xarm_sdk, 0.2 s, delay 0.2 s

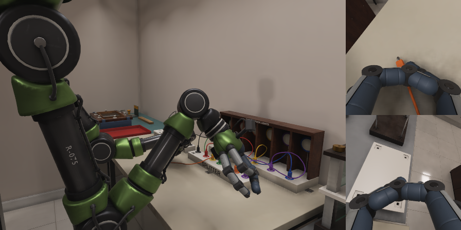R 446 -389 176, -9 -81 -58, -90 -18 39, 0, tips 0 -4 143, 12 -22 97, -12 25 147. L 526 261 4, -55 61 -57, 84 39 -39, 0, tips 0 11 145, 12 21 97, -12 -11 143. Base. Camera 77 -690 419, 49 85 -19, 87 -50 0
right.set_servo_cartesian([446.2, -388.8, 176.4, 145.6, -45.8, -52.8])
right.set_gripper_position(0)
right.move_thumb(0.0, -4.1, 142.9)
right.move_index(11.5, -21.6, 97.3)
right.move_middle(-11.5, 24.6, 146.6)
left.set_servo_cartesian([526.2, 261.5, 3.9, -145.8, -46.1, 88.8])
left.set_gripper_position(0)
left.move_thumb(0.0, 10.5, 145.4)
left.move_index(11.5, 21.5, 97.3)
left.move_middle(-11.5, -10.6, 142.7)
base.move(0.0, 0.0, 0.0)

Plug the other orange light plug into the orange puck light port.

right.set_servo_cartesian([446.8, -388.4, 176.4, 145.5, -45.8, -52.8])
right.move_thumb(0.0, -4.0, 143.0)
right.move_index(11.5, -22.0, 97.3)
right.move_middle(-11.5, 24.6, 146.3)
left.set_servo_cartesian([526.0, 261.8, 1.6, -145.6, -45.9, 88.6])
left.move_thumb(0.0, -8.1, 136.2)
left.move_index(11.5, 21.7, 97.8)
left.move_middle(-11.5, 11.2, 129.9)
base.move(0.0, 0.2, 0.0)
